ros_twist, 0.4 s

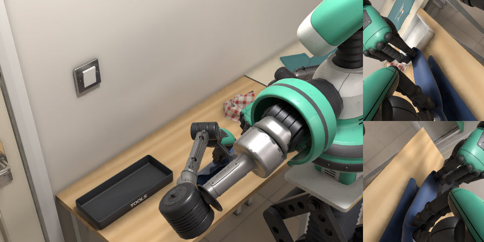R 312 -20 121, 28 1 -96, 0 100 1, 0, tips 16 40 125, 25 52 125, 7 52 126, -10 43 56, -22 42 51. L 315 125 123, 29 0 -96, 0 100 0, 0, tips 14 -37 125, 23 -48 125, 7 -50 126, -10 -43 56, -22 -42 51. Base. Camera -501 1024 1227, 58 -53 -62, -69 -72 -3

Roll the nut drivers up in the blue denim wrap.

right_twist: {linear: {x: -0.075, y: 0.000, z: -0.131}, angular: {x: 0.00, y: -0.27, z: 0.01}}
right_gripper: {position: 0.000}
right_thumb: {thumb_x: 0.000, thumb_y: 0.000, thumb_z: 0.000}
right_index: {index_x: 0.000, index_y: 0.000, index_z: 0.000}
right_middle: {middle_x: 0.000, middle_y: 0.000, middle_z: 0.000}
right_ring: {ring_x: 0.000, ring_y: 0.000, ring_z: 0.000}
right_little: {little_x: 0.000, little_y: 0.000, little_z: 0.000}
left_twist: {linear: {x: -0.074, y: -0.001, z: -0.130}, angular: {x: -0.01, y: -0.28, z: 0.01}}
left_gripper: {position: 0.000}
left_thumb: {thumb_x: 0.000, thumb_y: 0.000, thumb_z: 0.000}
left_index: {index_x: 0.000, index_y: 0.000, index_z: 0.000}
left_middle: {middle_x: 0.000, middle_y: 0.000, middle_z: 0.000}
left_ring: {ring_x: 0.000, ring_y: 0.000, ring_z: 0.000}
left_little: {little_x: 0.000, little_y: 0.000, little_z: 0.000}
cmd_vel: {linear: {x: 0.000, y: 0.000}, angular: {z: 0.000}}
